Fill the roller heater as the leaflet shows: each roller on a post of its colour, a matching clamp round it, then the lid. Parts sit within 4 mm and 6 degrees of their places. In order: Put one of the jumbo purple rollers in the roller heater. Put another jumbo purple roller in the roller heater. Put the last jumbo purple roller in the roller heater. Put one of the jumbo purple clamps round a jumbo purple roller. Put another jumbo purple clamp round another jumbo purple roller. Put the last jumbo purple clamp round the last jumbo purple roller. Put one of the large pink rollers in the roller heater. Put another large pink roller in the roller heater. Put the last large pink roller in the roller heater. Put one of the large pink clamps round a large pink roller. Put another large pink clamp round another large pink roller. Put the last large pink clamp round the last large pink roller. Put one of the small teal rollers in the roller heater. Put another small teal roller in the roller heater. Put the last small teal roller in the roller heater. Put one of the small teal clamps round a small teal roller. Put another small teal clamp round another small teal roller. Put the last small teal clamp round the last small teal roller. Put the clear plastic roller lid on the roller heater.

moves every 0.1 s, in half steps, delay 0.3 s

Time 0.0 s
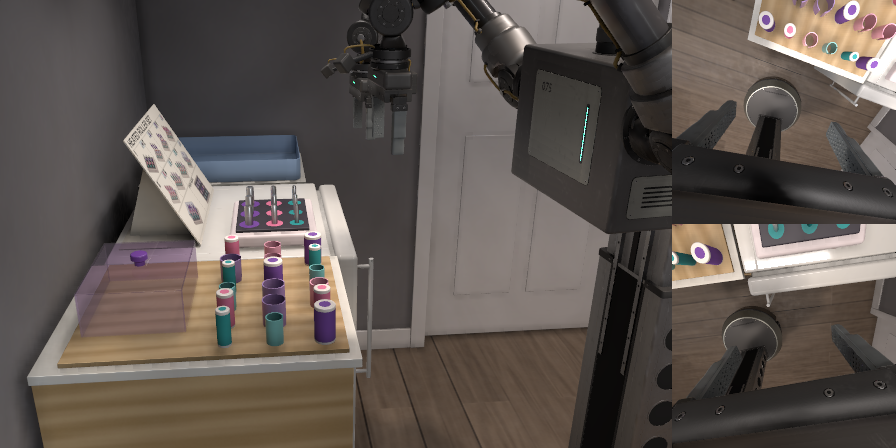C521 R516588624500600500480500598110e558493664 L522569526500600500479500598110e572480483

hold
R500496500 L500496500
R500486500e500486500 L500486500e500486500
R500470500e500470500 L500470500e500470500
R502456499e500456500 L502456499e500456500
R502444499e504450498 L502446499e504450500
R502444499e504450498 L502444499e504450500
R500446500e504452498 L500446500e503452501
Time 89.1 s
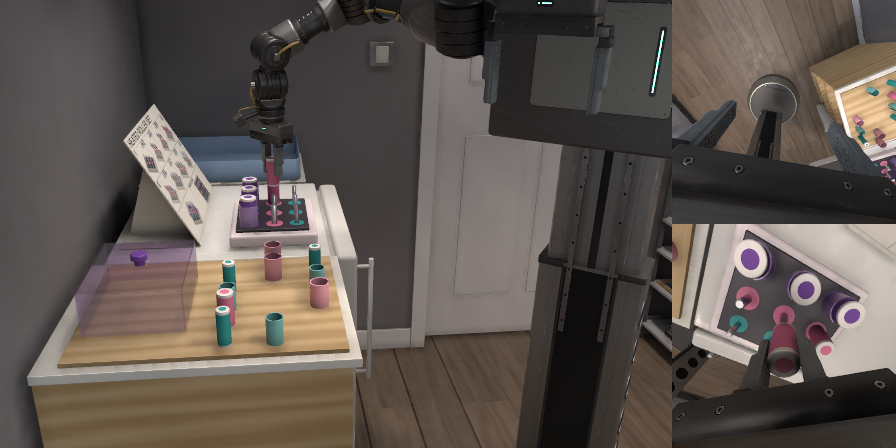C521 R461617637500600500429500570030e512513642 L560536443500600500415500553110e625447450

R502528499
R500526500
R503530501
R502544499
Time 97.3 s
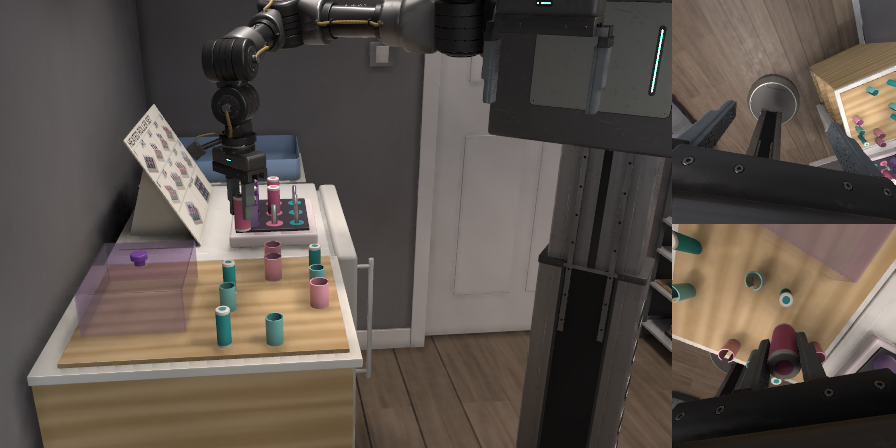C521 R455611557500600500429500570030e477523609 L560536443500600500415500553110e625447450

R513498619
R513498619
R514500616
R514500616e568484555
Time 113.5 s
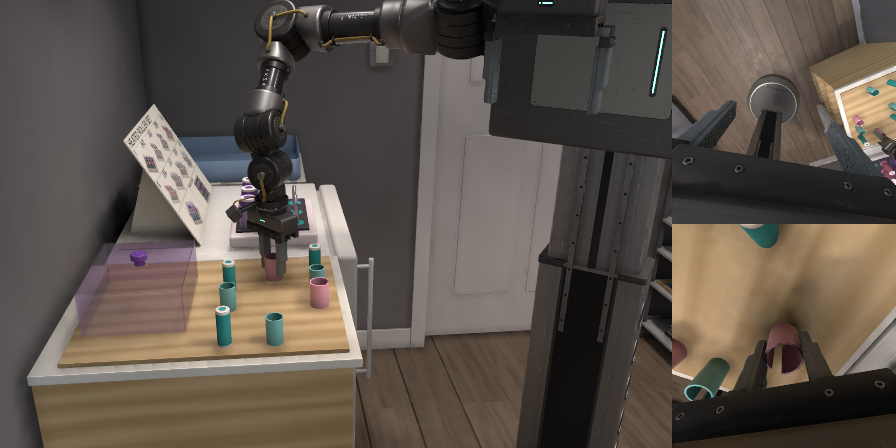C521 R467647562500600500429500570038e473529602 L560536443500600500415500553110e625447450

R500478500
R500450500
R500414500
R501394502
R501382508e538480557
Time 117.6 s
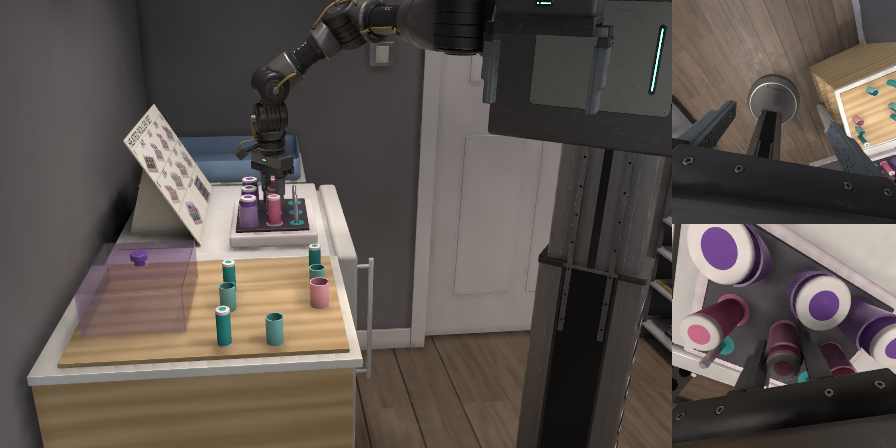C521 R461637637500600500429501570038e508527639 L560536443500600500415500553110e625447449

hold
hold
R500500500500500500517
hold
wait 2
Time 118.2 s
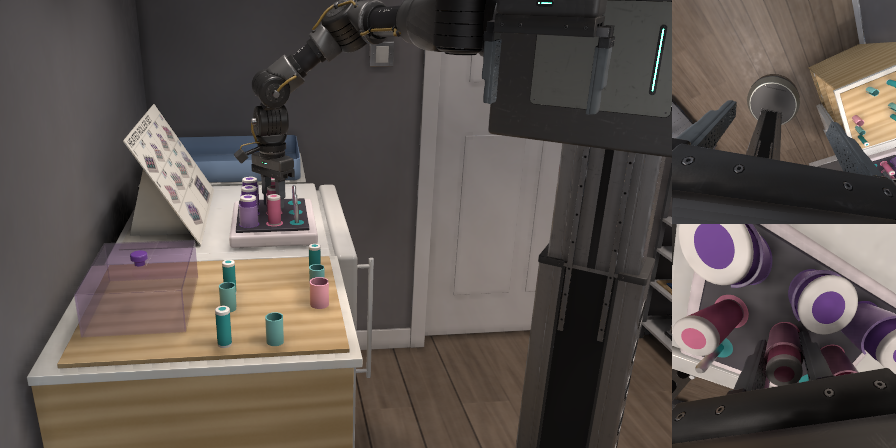C521 R461638637500600500429500570038e507528639 L560536443500600500415500553110e625447449

hold
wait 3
R500474500
R502446499
R506416493e526452519
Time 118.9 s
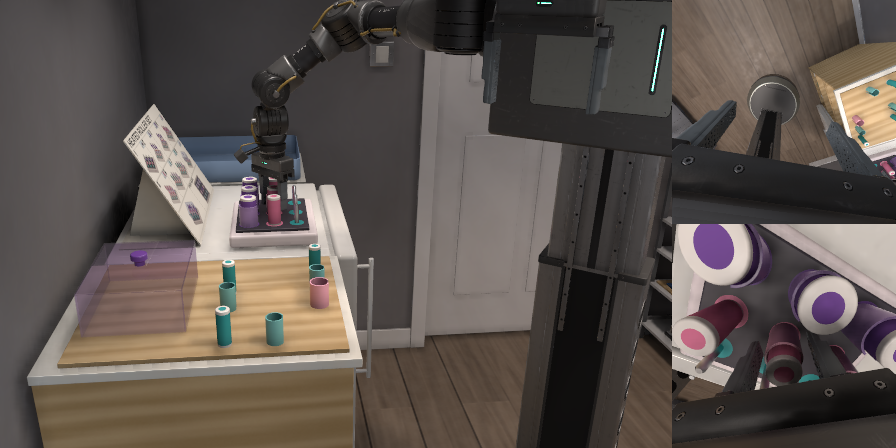C521 R461638637500600500429500570055e507528639 L560536443500600500415500553110e625447449

R508404479e530450518
R518420446
R528452414
R533482392500500500500
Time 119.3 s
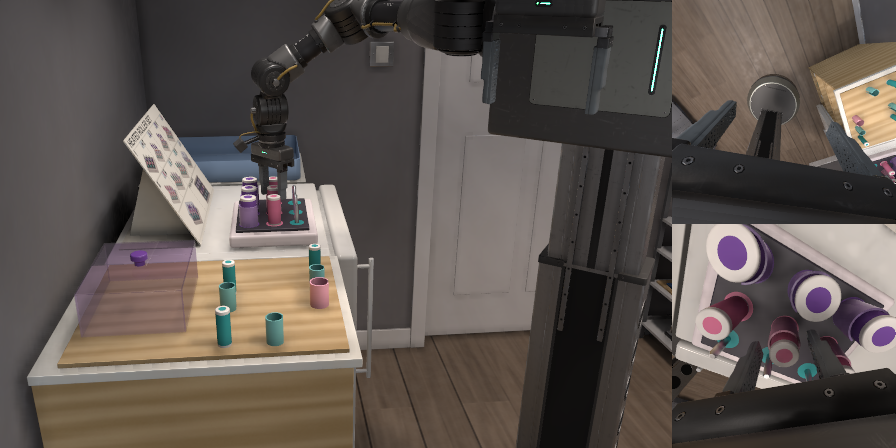C521 R461626636500600500429500570055e512519642 L560536443500600500415500553110e625447449

R533498385
R535506384
R535506384e464520478
R537506385
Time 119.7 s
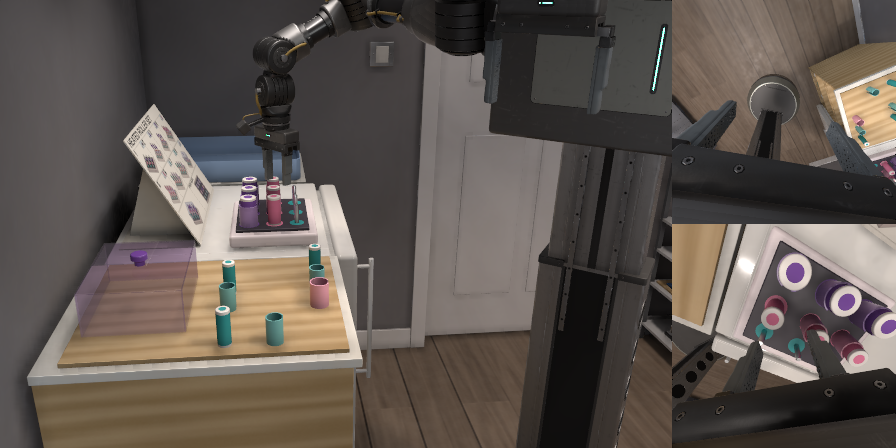C521 R466618619499600500429500570055e512517642 L560536443500600500415500553110e625446449

R537506385
R537506385
R535506386
R535506384
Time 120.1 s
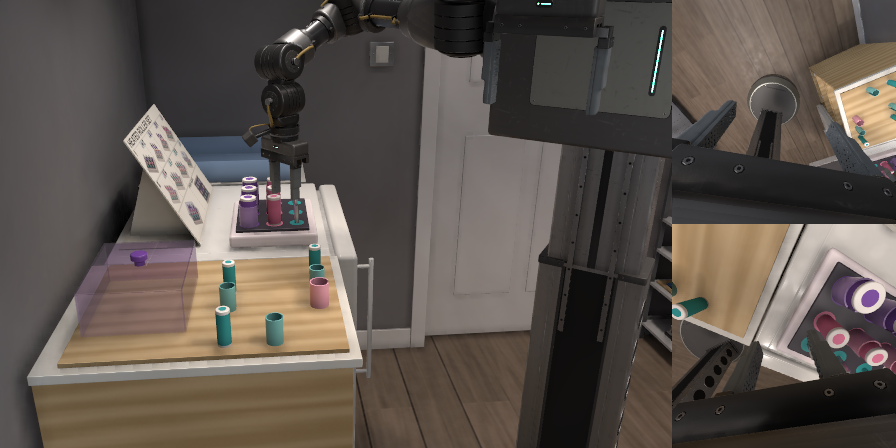C521 R473619596499600500429499570055e504520637 L560536443500600500415500553110e625447450

R535506386
R538506387
R538506387
R536506384
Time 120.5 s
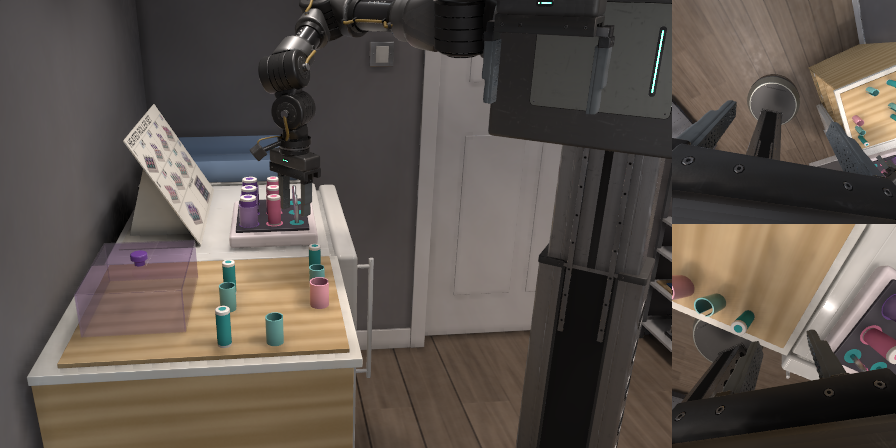C521 R480620574499600500429500570055e488522624 L560536443500600500415500553110e625447450

R535506386
R533512392e440516367
R532520403e454514370
R522528429
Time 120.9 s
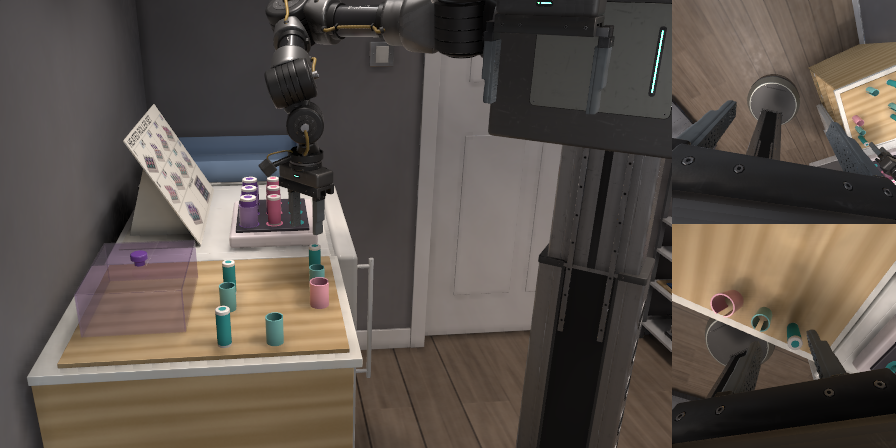C521 R487622551500600500429500570055e472526600 L560536443500600500415500553110e625447450

R513532459
R506522484
hold
hold
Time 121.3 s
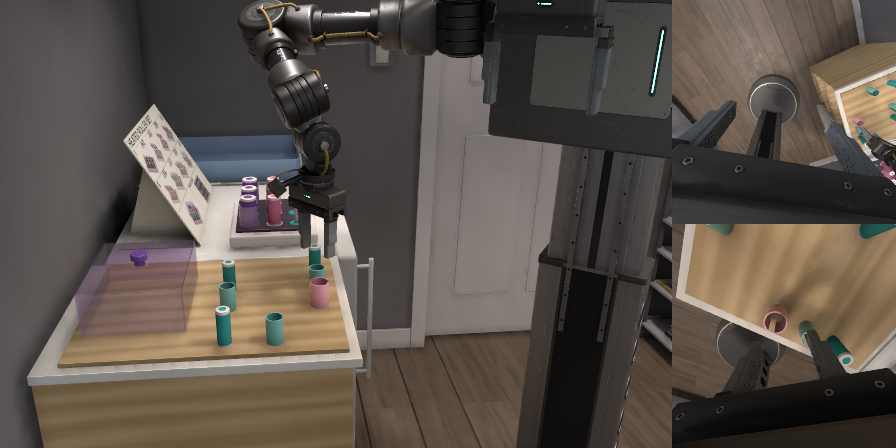C521 R491626534500600500429500570055e465529580 L560537443500600500415500553110e625447450

hold
hold
hold
R502524499
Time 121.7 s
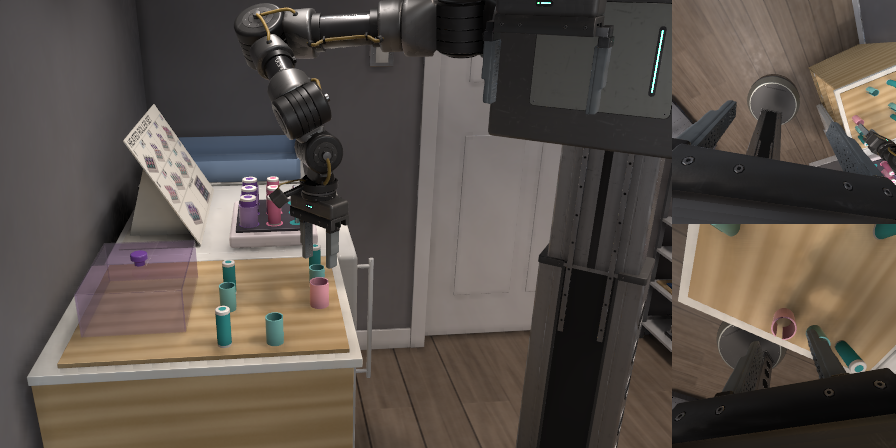C521 R492628533500600500429500570055e465529579 L560536443500600500415500553110e625447449

R502552499
R501576502
R498582501
R500566500
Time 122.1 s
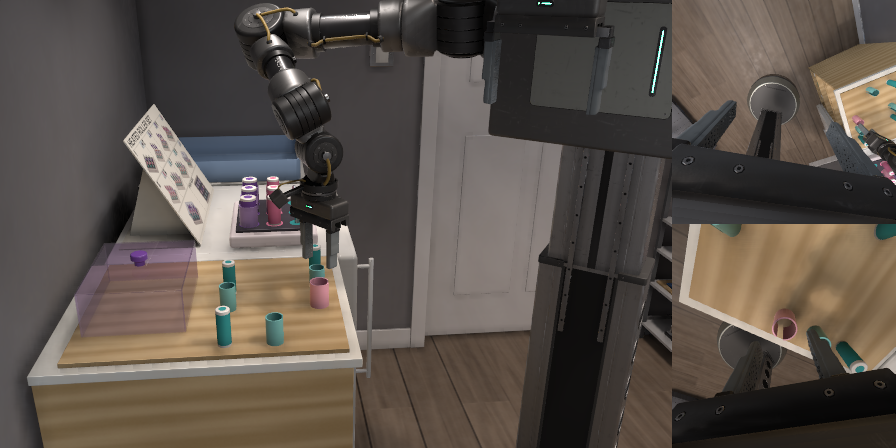C521 R492631533500600500429500570055e465532577 L560536443500600500415500553110e625447449

R500542500500500500460
R502520499500500500460
R503508501498500501460
R501502502498500501460
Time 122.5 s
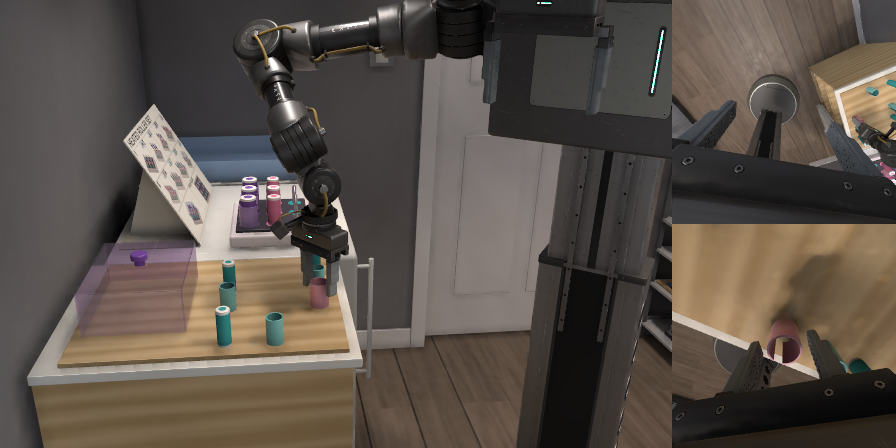C521 R492646533500600500429500570055e465538574 L560536443500600500415500553110e625447449

R500500500500500500462
hold
hold
hold
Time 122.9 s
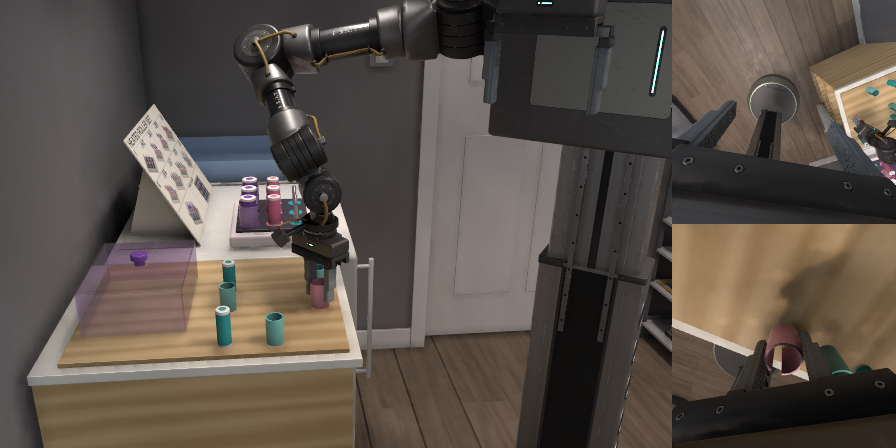C521 R492647533500600500429500570038e465539574 L560536443500600500415500553110e625447449

hold
hold
R501474502
R501444502
R500410500
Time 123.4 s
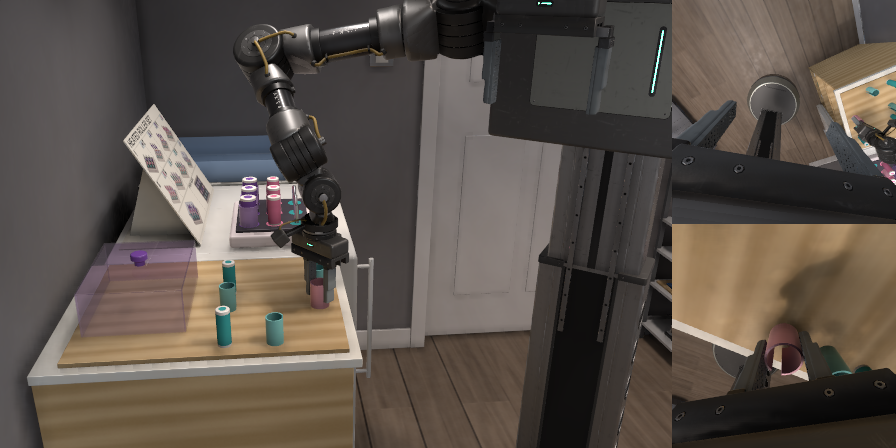C521 R492647533500600500429500570038e465539573 L560536443500600500415500553110e625447449

R501392502e498446529
R498380510
R493388525
R480416559
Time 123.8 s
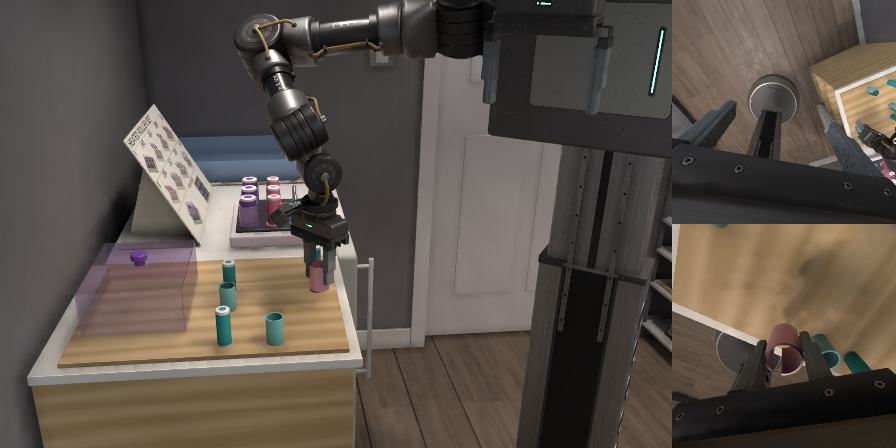C521 R492632533500600499429500570038e465531579 L560536443500600500415500553110e625447449

R468448591
R459476612
R460492618
R462500617500500500500
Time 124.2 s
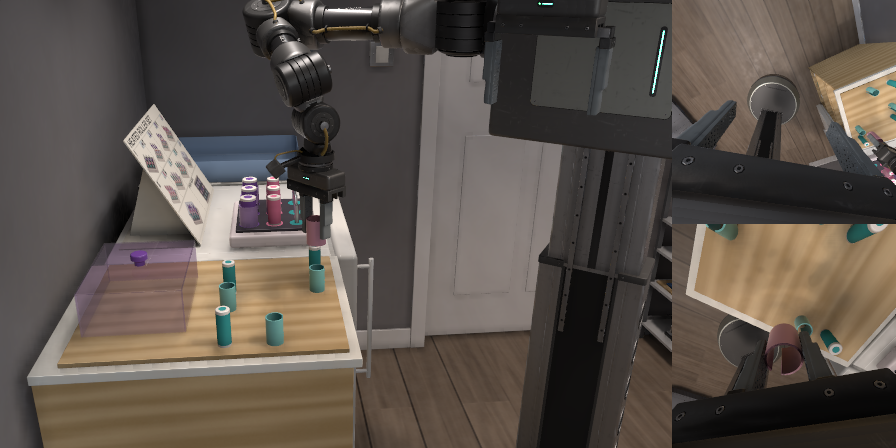C521 R489614543500600500429500570038e470524596 L560536443500600500415500553110e625447449

R461500615e583476610 Le498500501
R461500615e581460589
R457498617e573456573
R456498615e571468563
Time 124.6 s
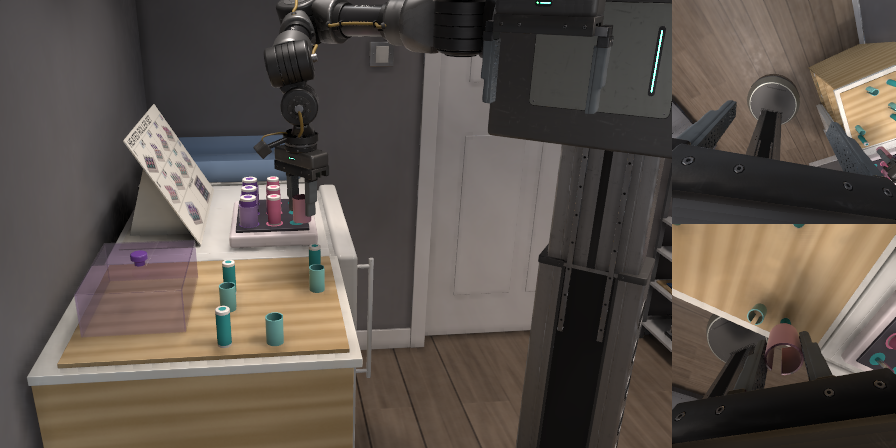C521 R481613566501600499429501570038e487523622 L560536444500600500415500553110e625447449

R457498617e566480552
R460502618e561488545
R460500613e549488533
R462500608e539490524
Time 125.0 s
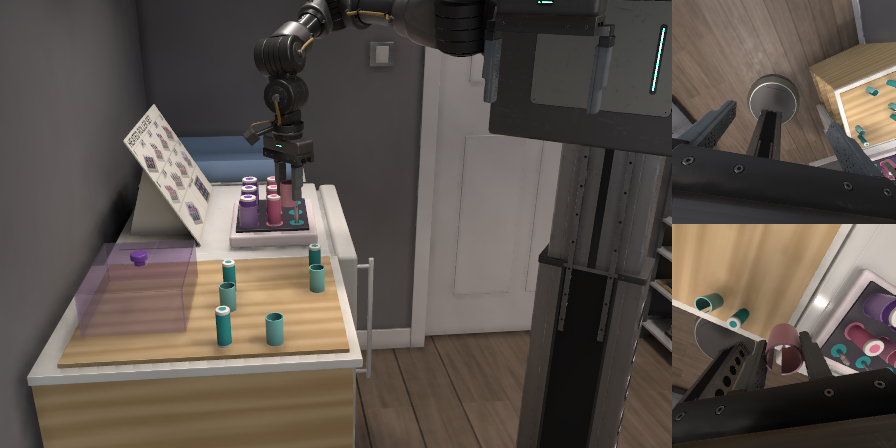C521 R473613589500600499429501570038e501516635 L560536443500600500415500553110e625447449

R464500603
R473502582
R480504559
R489504529
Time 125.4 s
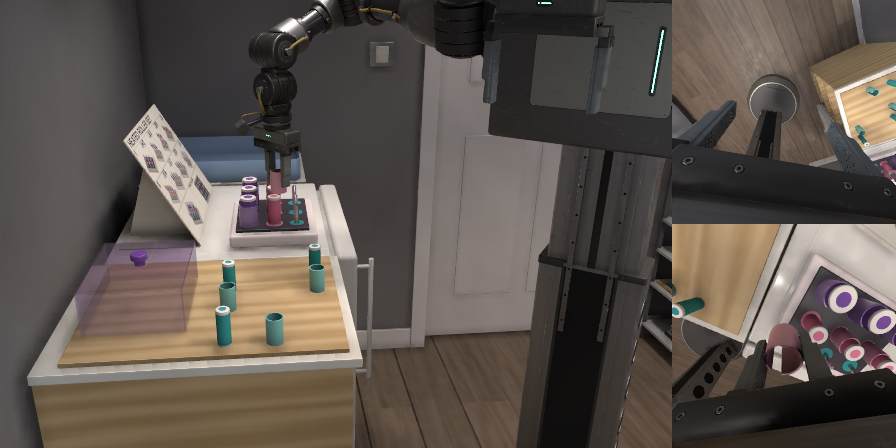C521 R465613611500600499429501570038e509514640 L560536443500600500415500553110e625447449

hold
hold
hold
hold
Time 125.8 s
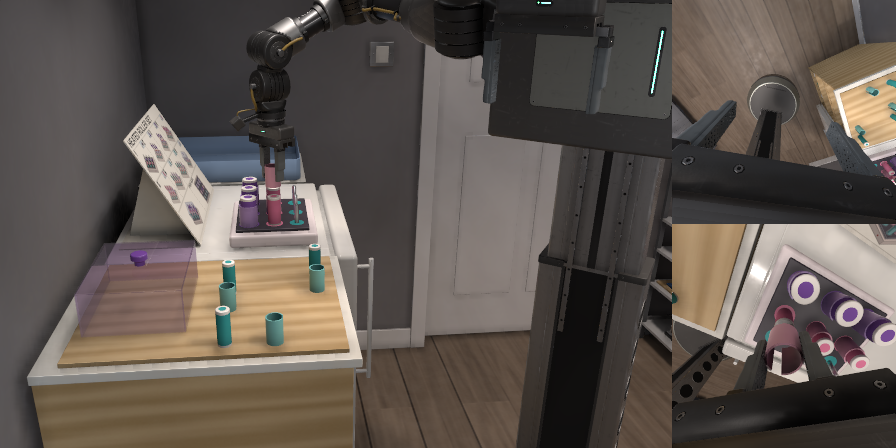C521 R462614619500600499429500570038e510513641 L560536443500600500415500553110e625447450

R503512501
R501524502
R500530500
R499528498
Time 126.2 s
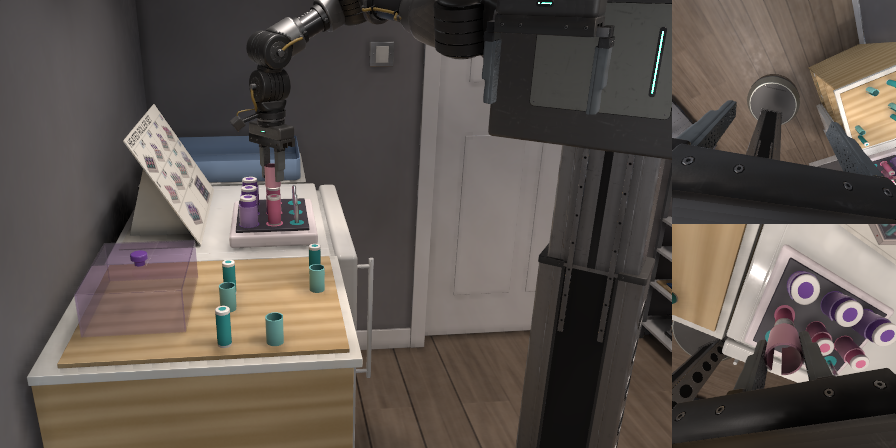C521 R463615619500600500429500570038e510513641 L560536443500600500415500553110e625447450

R502526499
R502528499
R500540500
R500554500e486532493
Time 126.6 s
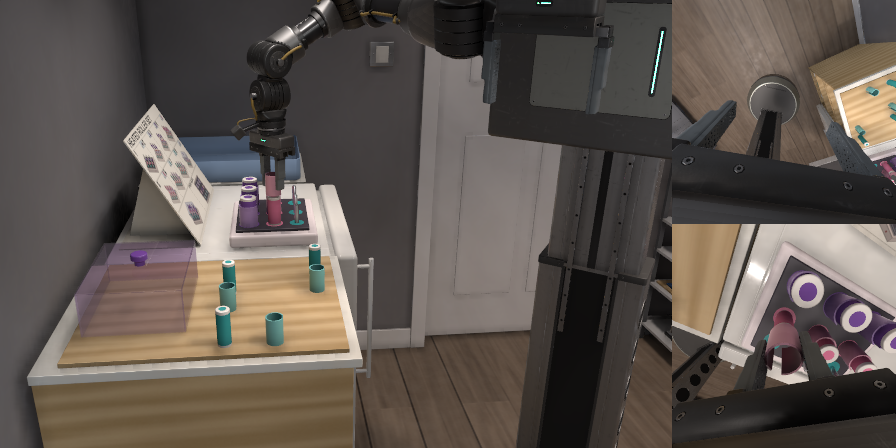C521 R463621619500600500429500570038e508516640 L560536443500600500415500553110e625447450

R500562500
R500562500
R500550500
R500532500
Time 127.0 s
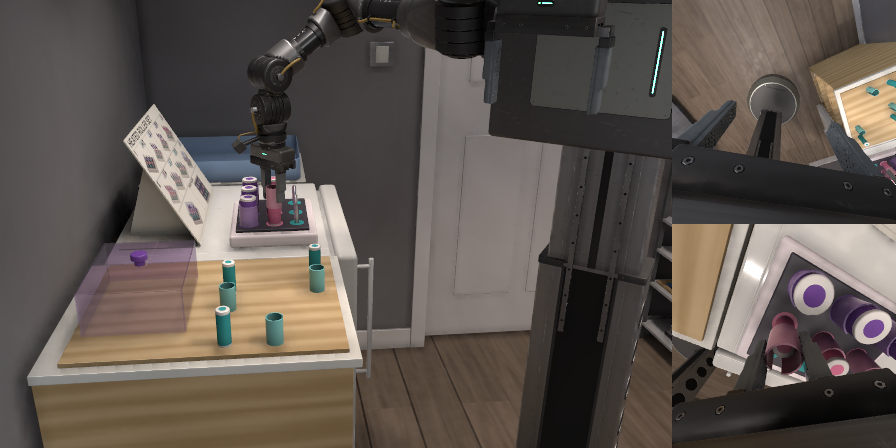C521 R463631619500600499429500570038e506521638 L560536443500600500415500553110e625447450

R502514499
hold
hold
hold
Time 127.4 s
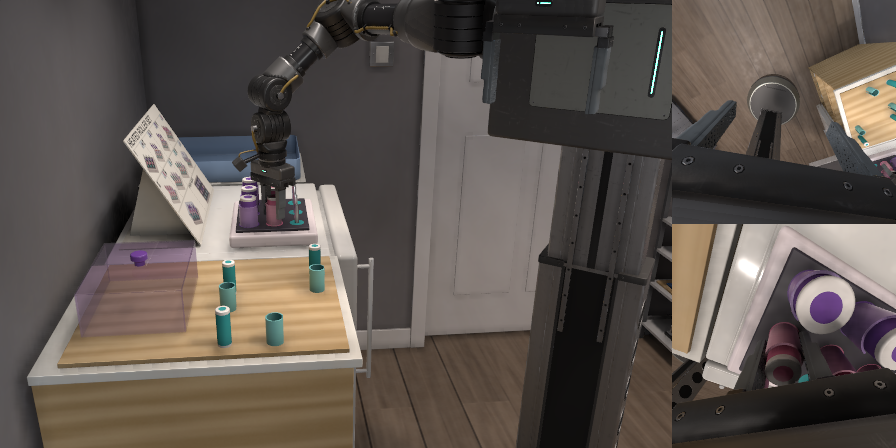C521 R462638619500600500429500570038e503525636 L560536443500600500415500553110e625447450

hold
R500500500500500500517
hold
hold
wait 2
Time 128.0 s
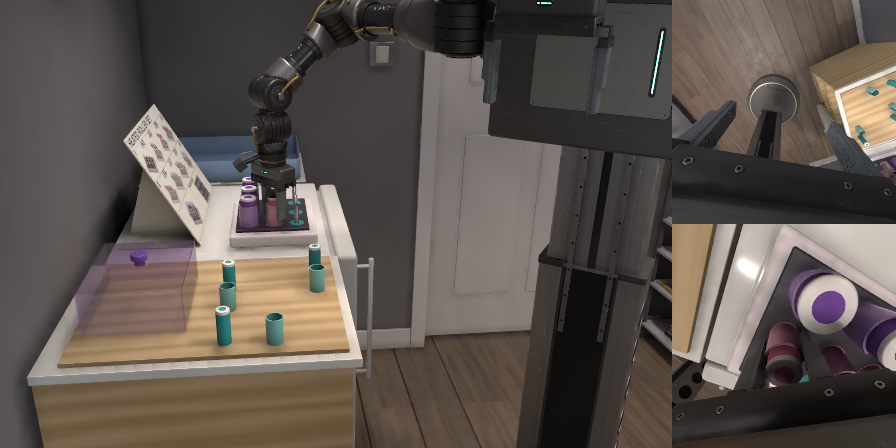C521 R463638619500600500429500570038e503525636 L560536443500600500415500553110e625447450

hold
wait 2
R502474499
R502446499
R505416496
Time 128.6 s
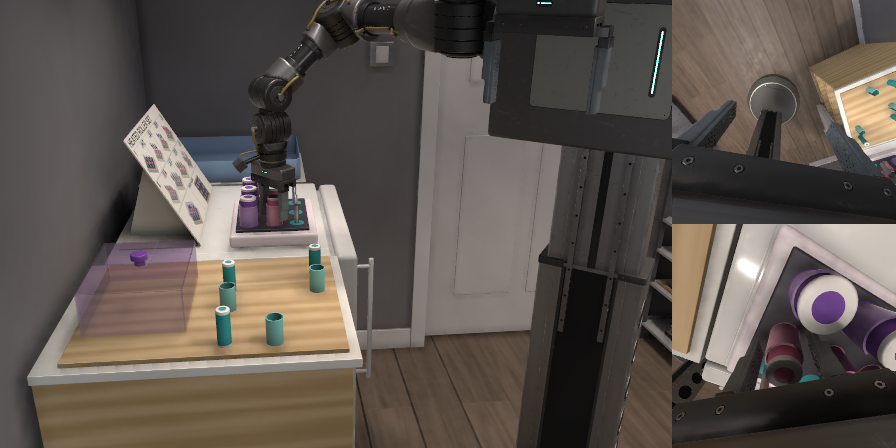C521 R463638619500600500429500570055e503525636 L560536443500600500415500553110e625447450

R510404483500500500488e530458518
R525422452e523472514
R539454420
R550486400
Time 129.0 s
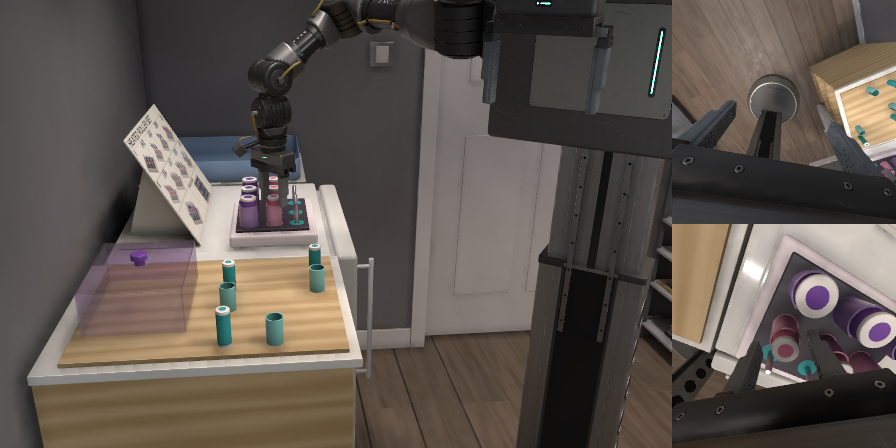C521 R463624618500600500429500570052e508518640 L560536443500600500415500553110e625447450

R551502392
R551510392
R552512394e450518465
R555512395e441522454
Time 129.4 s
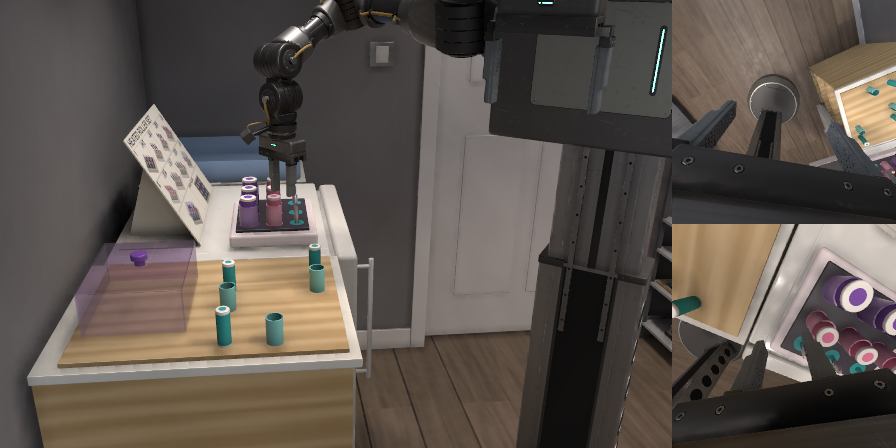C521 R472619600500600500429500570043e506517639 L560536443500600500415500553110e625447449

R555512395e431522443
R550518400e426520425
R545526408e423518418
R533532435e441516430
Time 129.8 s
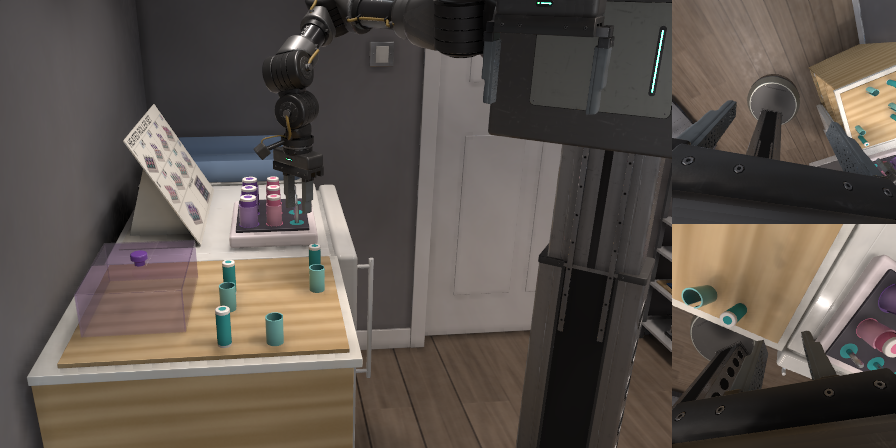C521 R482621579500600500429500570043e494520630 L560536443500600500415500553110e625447449

R519532463e463512451
R509522485e482508475
hold
hold
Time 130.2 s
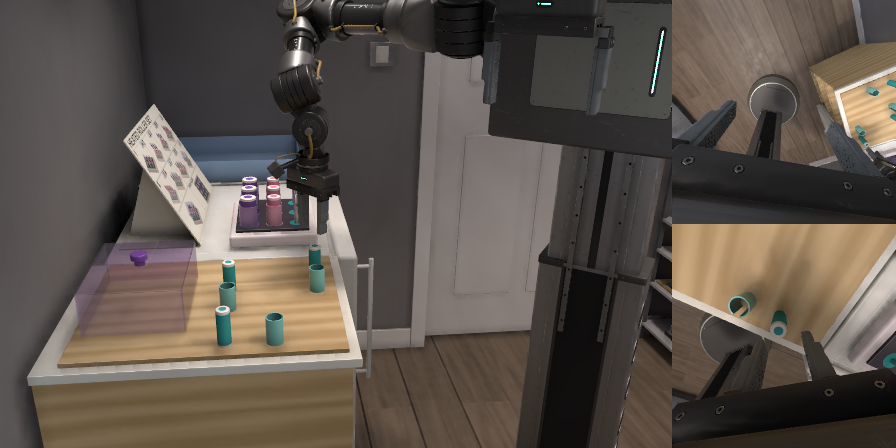C521 R489628565500600500429500570043e482524616 L560536443500600500415500553110e625447450

hold
hold
hold
R500522500
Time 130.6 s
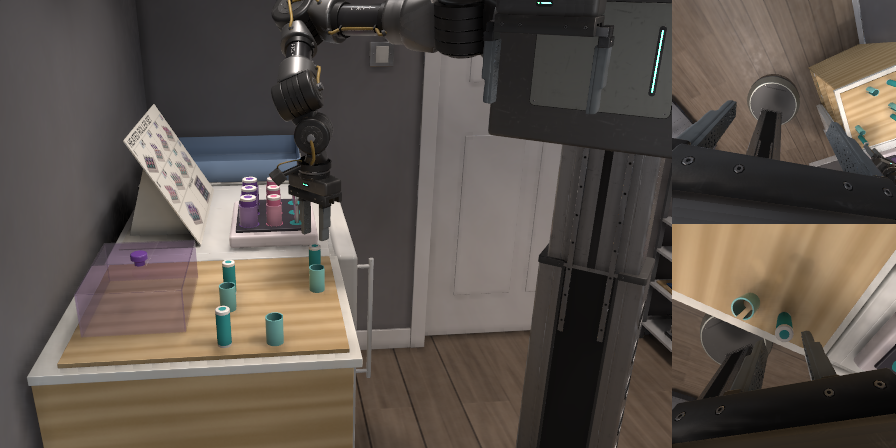C521 R489628565500600500429500570043e481524615 L560536443500600500415500553110e625447449

R500544500
R499564503
R498568501
R500554500
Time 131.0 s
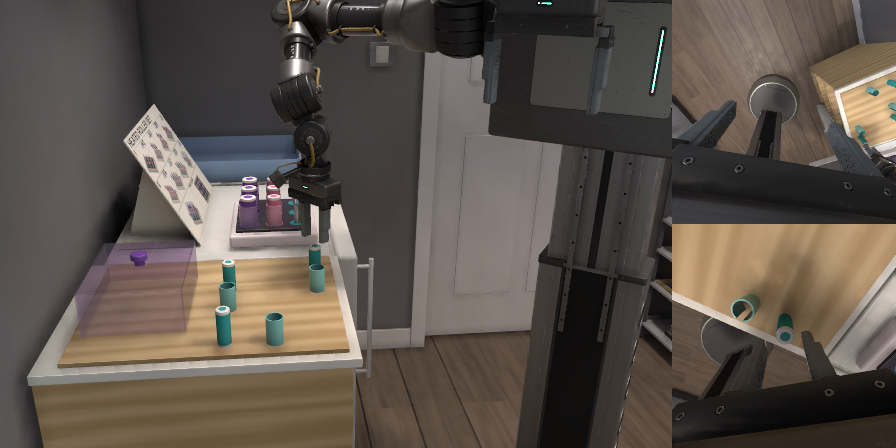C521 R489632565500600500429500570043e479525613 L560536443500600500415500553110e625447449

R500534500500500500460
R502518499500500500460
R502510499500500500460
R502504499500500500470
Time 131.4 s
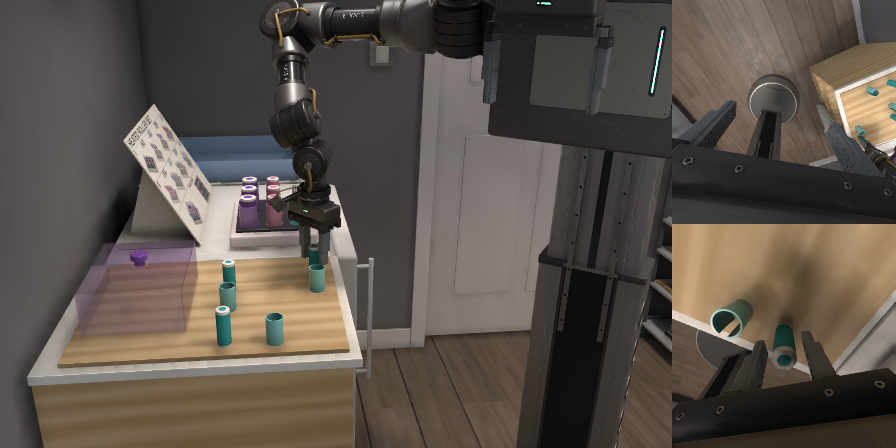C521 R489643565500600500429500570043e475528606 L560536443500600500415500553110e625447449

hold
hold
hold
hold
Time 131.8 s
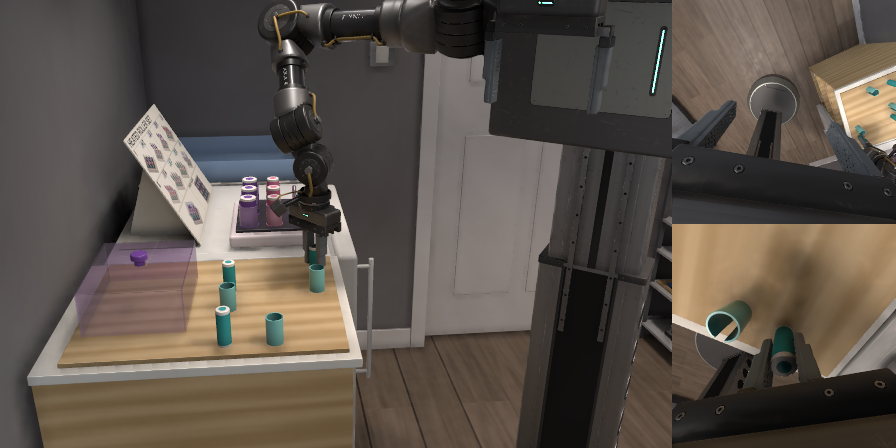C521 R489644565500600500429500570024e475528605 L560536443500600500415500553110e625447449

hold
R500478500
R500450500
R500416500
R501396502
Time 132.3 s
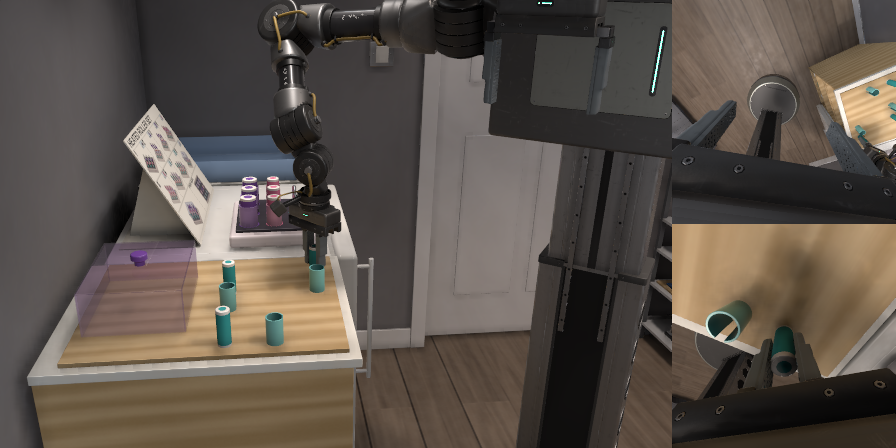C521 R489643565500600500429500570024e475528605 L560536443500600500415500553110e625447449

R501384506
R499390518
R491414550
R485438581e580456583
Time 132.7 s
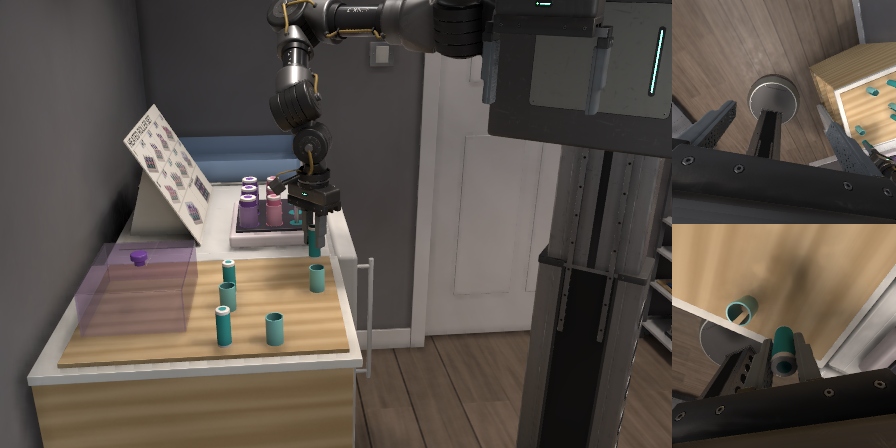C521 R489627565500600499429501570024e482523617 L560536443500600500415500553110e625447449

R480466605500500500500e593448584
R480484614
R479496616
R481498615
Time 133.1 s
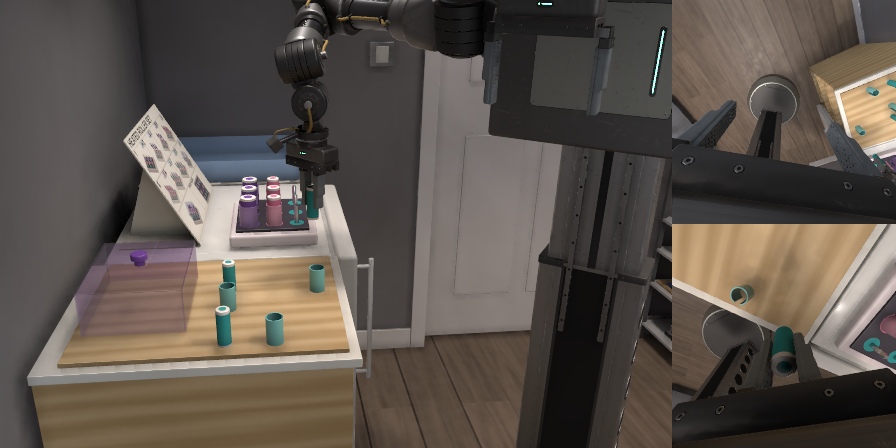C521 R487612576500600500429500570024e497515632 L560536443500600500415500553110e625447449

R478500614e578484544
R478500614e567490534
R478500614e560492528
R478500614
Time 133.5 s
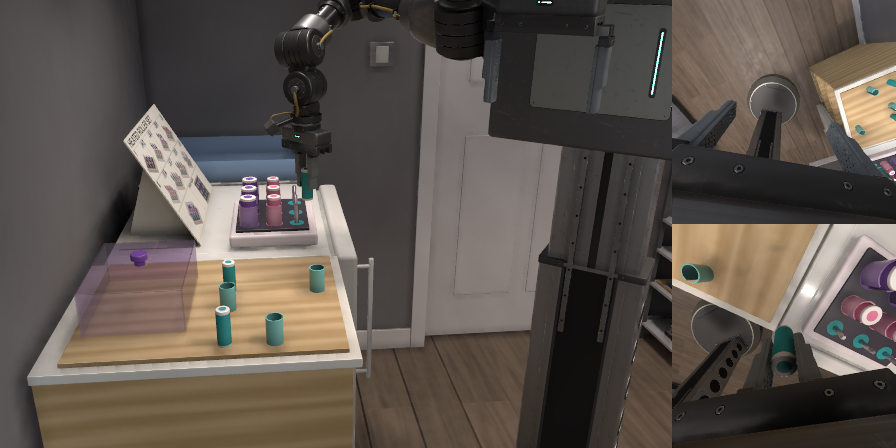C521 R483611599500600499428501570024e514510643 L560536443500600500415500553110e625447450

R479500616
R479500616
R478498614
R479500612
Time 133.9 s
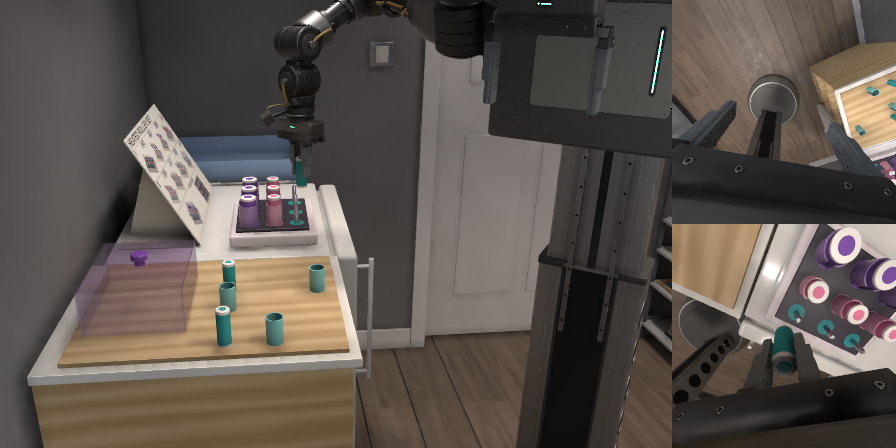C521 R479611621500600499428501570024e524508647 L560536443500600500415500553110e625447449

R479508607
R483516597
R488526567
R494532536
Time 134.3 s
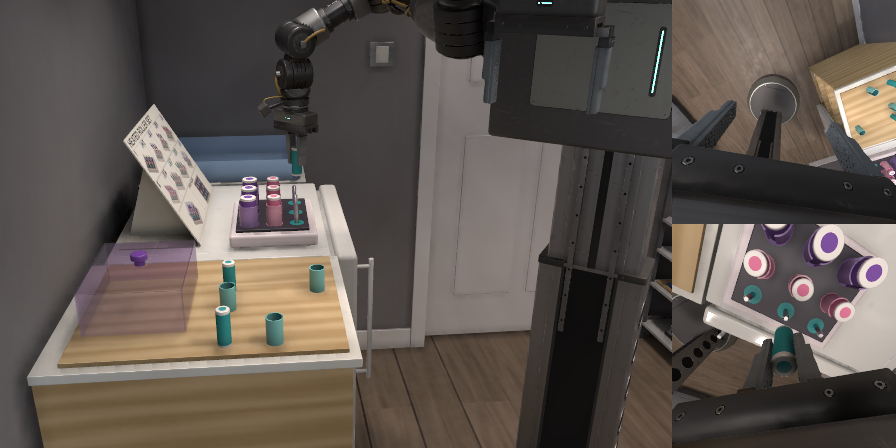C521 R475611644500600499428501570024e525507647 L560536443500600500415500553110e625447449

R497524512
hold
hold
hold
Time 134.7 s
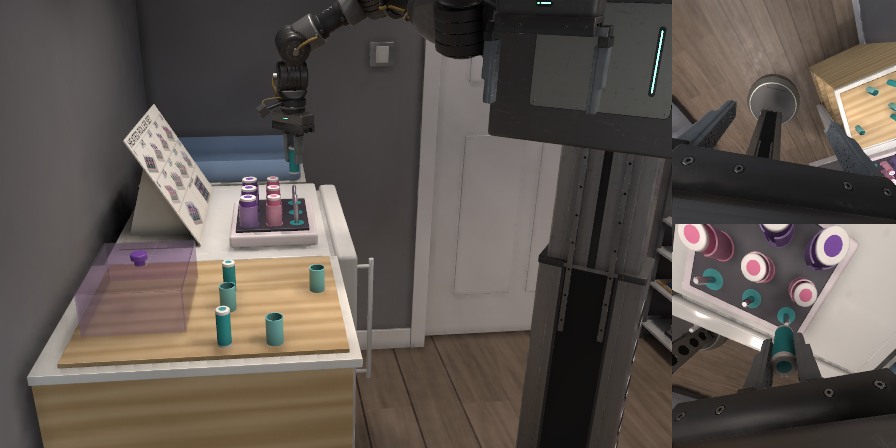C521 R473616656500600499429501570024e523511647 L560536443500600500415500553110e625447449

hold
R502512499
R499526498
R499532498
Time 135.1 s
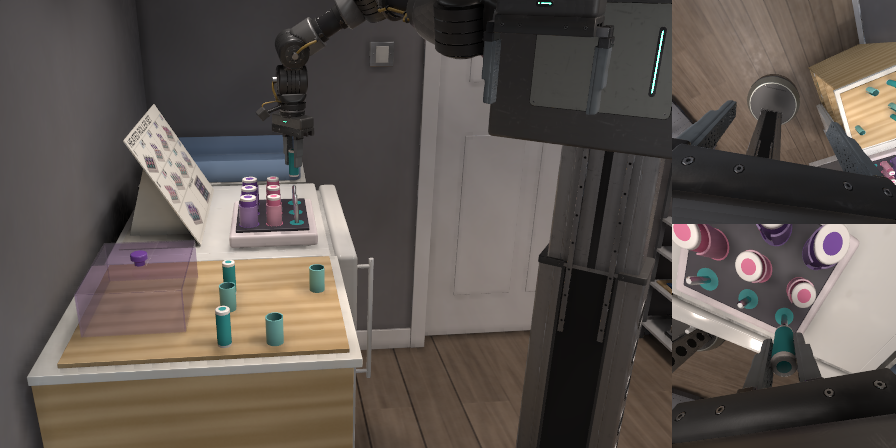C521 R472617656500600500428500570024e523511647 L560536443500600500415500553110e625447449

R500528500
R502526499
R501528497
R500544500
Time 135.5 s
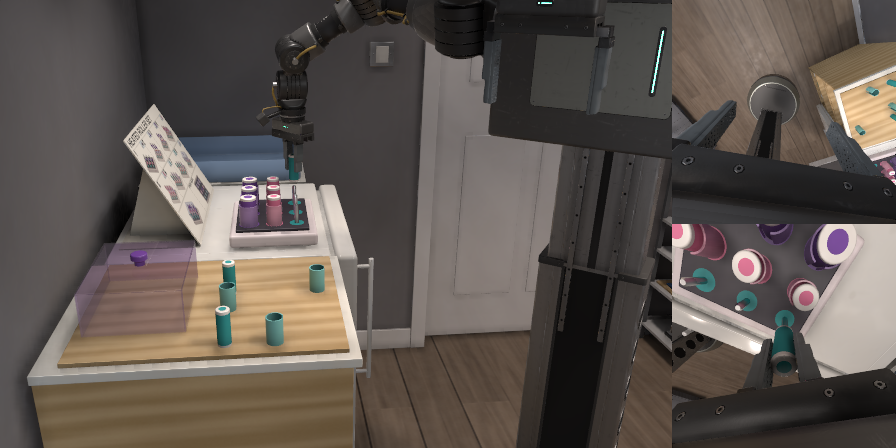C521 R472621656500600500429500570024e521515646 L560536443500600500415500553110e625447449

R500558500
R499554498
R499536498
R502518499
